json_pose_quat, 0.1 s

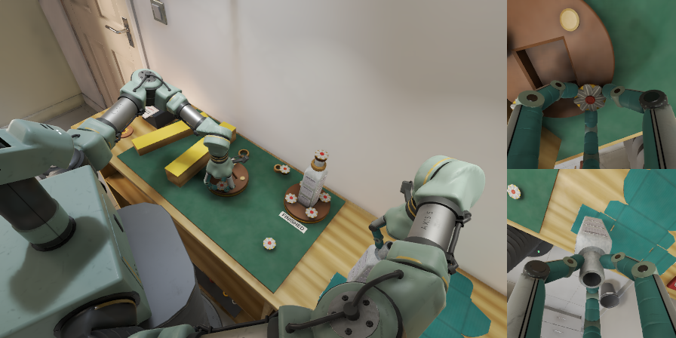R 600 -285 318, 0 0 -100, 30 -95 0, 23, tips 0 -19 146, 17 11 146, -16 11 146. L 436 241 58, 1 0 -100, 31 -95 0, 34, tips 0 24 145, 23 -14 145, -21 -13 145. Base. Camera 179 -366 898, 36 55 -75, 86 -50 4
{"right": {"position": [0.600, -0.285, 0.318], "rotation": [0.002, -0.988, -0.152, -0.001], "gripper": 0.023, "thumb": [0.000, -0.019, 0.146], "index": [0.017, 0.011, 0.146], "middle": [-0.016, 0.011, 0.146]}, "left": {"position": [0.436, 0.241, 0.058], "rotation": [0.001, 0.988, 0.157, 0.003], "gripper": 0.034, "thumb": [0.000, 0.024, 0.145], "index": [0.023, -0.014, 0.145], "middle": [-0.021, -0.013, 0.145]}, "base": [0.000, 0.000, 0.000]}

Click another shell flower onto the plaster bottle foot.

{"right": {"position": [0.601, -0.285, 0.319], "rotation": [0.002, -0.988, -0.152, 0.000], "gripper": 0.008, "thumb": [0.002, 0.000, 0.136], "index": [-0.008, -0.003, 0.130], "middle": [0.008, -0.002, 0.130]}, "left": {"position": [0.436, 0.240, 0.052], "rotation": [0.001, 0.988, 0.156, 0.002], "gripper": 0.019, "thumb": [0.000, -0.003, 0.130], "index": [-0.011, 0.007, 0.121], "middle": [0.014, 0.007, 0.121]}, "base": [0.000, 0.000, -0.001]}
